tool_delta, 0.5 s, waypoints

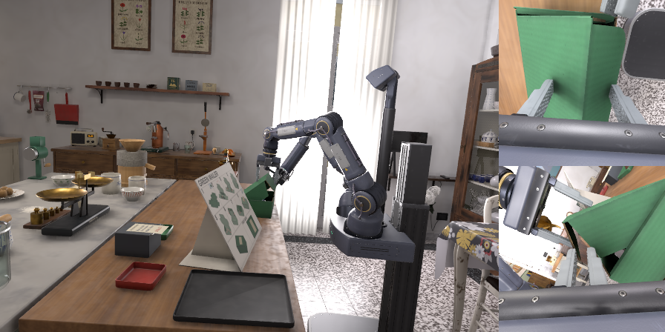R 141 333 1778, -29 0 -96, -54 83 16, 14. L 99 315 1680, -7 100 1, 99 7 -14, 76. Base. Camera 463, 1 15 99, 100 -6 0

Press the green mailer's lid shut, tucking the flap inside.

R484522504469473561486 L499500501500500500499 B500500500
